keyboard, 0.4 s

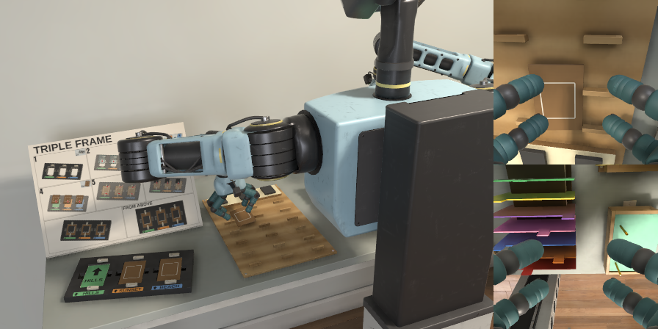R 345 486 1248, -1 100 0, 95 0 32, 45, tips 19 -30 115, 19 30 115, -19 30 115, -19 -30 115. L -65 692 1158, 14 99 5, -94 15 -30, 45, tips 19 30 115, 19 -31 114, -19 -30 114, -19 30 115. Base. Camera 726, -2 42 91, 100 5 0

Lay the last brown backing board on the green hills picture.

L> d5 f5 w5
